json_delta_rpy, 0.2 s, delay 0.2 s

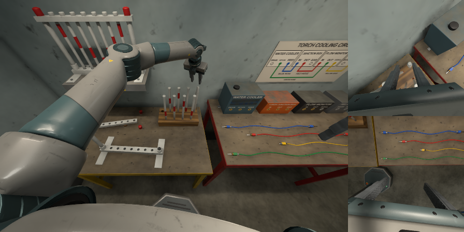R 411 -538 481, 0 0 -100, 0 -100 0, 128. L 848 -37 374, 38 -16 -91, -37 -93 0, 45. Base. Camera 133 8 828, 64 10 -76, 15 -99 0

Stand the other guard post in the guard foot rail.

{"left": {"position": {"x": 0.5, "y": 0.0, "z": -4.7}}}
